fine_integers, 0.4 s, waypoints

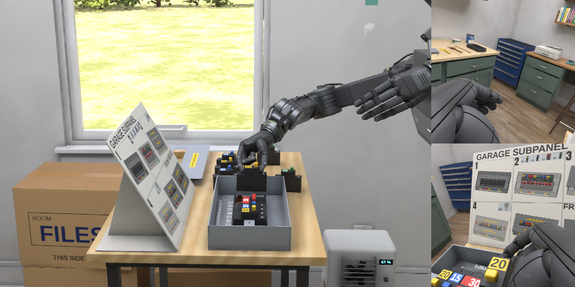R 570 93 139, 0 74 -67, 100 0 0, 22, tips 12 16 104, 14 63 105, 5 38 53, -8 35 47, -18 35 43. L 350 418 378, 69 -42 -59, -55 -83 -6, 81, tips 13 10 103, 18 -89 104, 3 -89 105, -11 -90 102, -24 -88 86. Base. Camera 585 1540 619, 5 -96 -27, -100 -5 -1
57048,9338,13881,-17258,-17297,-7664,2181,1239,1597,10435,1375,6275,10527,510,3801,5255,-821,3529,4710,-1829,3464,4276,35034,41809,37809,25018,-7978,13053,8060,1263,1029,10332,1775,-8899,10427,332,-8948,10526,-1056,-9013,10209,-2366,-8787,8574,0,0,0

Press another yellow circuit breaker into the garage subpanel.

57618,10786,9832,-17336,-17246,-7695,627,1465,3703,9917,1528,4290,10023,512,3725,5307,-829,3527,4686,-1778,3393,4340,35037,41695,37854,25010,-8006,13067,8060,1262,1028,10332,1775,-8898,10428,332,-8947,10526,-1057,-9014,10208,-2366,-8786,8575,-47,86,8
